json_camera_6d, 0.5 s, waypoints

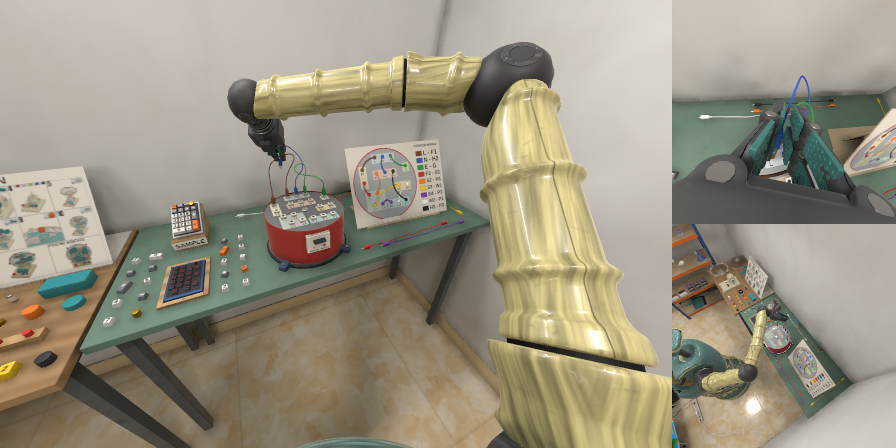R -182 -232 719, 3 15 99, 100 -4 -3, 10. Base. Head -18 34. Camera 494, 0 -83 -56
{"arm": {"position": [-0.182, -0.232, 0.719], "rotation": [-0.034, -0.987, 0.155, 0.999, -0.039, -0.029], "gripper": 0.010}, "base": [0.000, 0.000, 0.000], "head": [-0.313, 0.593]}

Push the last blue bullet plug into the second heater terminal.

{"arm": {"position": [-0.119, -0.148, 0.697], "rotation": [-0.162, -0.972, -0.170, 0.929, -0.208, 0.305], "gripper": 0.008}, "base": [0.000, 0.000, 0.000], "head": [-0.313, 0.593]}
